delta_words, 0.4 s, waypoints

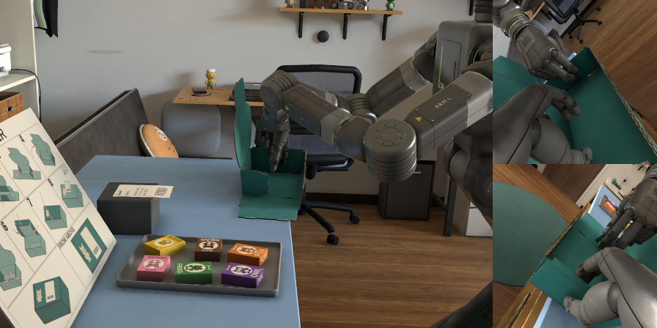R 106 439 1597, 0 99 -10, 0 -10 -99, 5, tips 15 37 123, 23 57 125, 7 56 124, -10 43 55, -22 42 51. L 78 407 1450, -12 99 2, -4 2 -100, 48, tips 15 -16 124, 23 -78 125, 6 -79 125, -10 -40 66, -21 -39 60. Base. Camera 1341, 1 27 96, 100 -3 0

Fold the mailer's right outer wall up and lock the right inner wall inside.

R right 1 down 2 tipaway 0 close 5t501512496i499493498m500496498r500500500l500500500 L left 1 down 51 away 2 cw 1 close 2t500499500i500501500m500501500r500499500l500500500 B500500500
